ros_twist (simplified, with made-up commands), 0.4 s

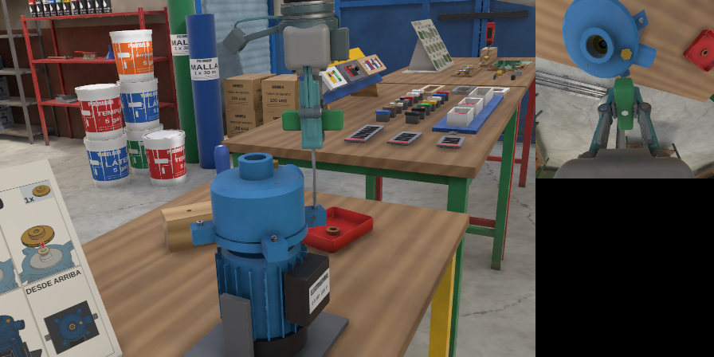R 766 113 302, -1 -2 -100, 34 -94 2, 20. Base. Camera 490 680 451, 50 -81 -31, -86 -51 -5

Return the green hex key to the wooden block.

twist: {linear: {x: 0.045, y: -0.020, z: 0.143}, angular: {x: 0.00, y: 0.00, z: 0.23}}
gripper: {position: 0.012}
cmd_vel: {linear: {x: 0.000, y: 0.000}, angular: {z: 0.000}}
